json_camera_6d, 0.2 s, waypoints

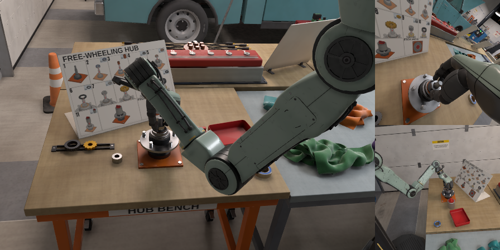R -90 -7 1149, -7 82 56, 55 -44 71, 29, tips 20 31 148, 31 80 150, 9 79 150, -14 48 79. Camera 774, 7 -83 -56
{"arm": {"position": [-0.090, -0.007, 1.149], "rotation": [-0.832, -0.361, 0.422, 0.550, -0.438, 0.711], "gripper": 0.029, "thumb": [0.020, 0.031, 0.148], "index": [0.031, 0.080, 0.150], "middle": [0.009, 0.079, 0.150], "ring": [-0.014, 0.048, 0.079]}}

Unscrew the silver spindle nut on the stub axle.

{"arm": {"position": [-0.090, -0.007, 1.149], "rotation": [-0.833, -0.358, 0.422, 0.549, -0.438, 0.712], "gripper": 0.012, "thumb": [0.020, 0.035, 0.148], "index": [0.031, 0.075, 0.150], "middle": [0.009, 0.076, 0.150], "ring": [-0.014, 0.049, 0.079]}}
